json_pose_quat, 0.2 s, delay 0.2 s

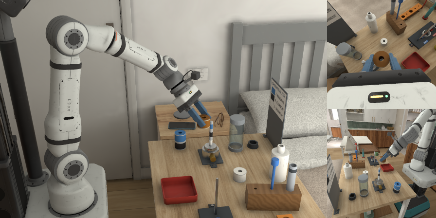R 530 77 974, 53 -39 -75, -61 -80 -1, 42. Camera 211 -1063 1612, 14 88 -45, 99 -17 -3
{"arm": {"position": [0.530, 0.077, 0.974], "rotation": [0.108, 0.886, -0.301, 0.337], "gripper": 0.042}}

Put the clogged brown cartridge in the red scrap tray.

{"arm": {"position": [0.474, 0.011, 0.952], "rotation": [0.154, 0.833, -0.425, 0.318], "gripper": 0.037}}
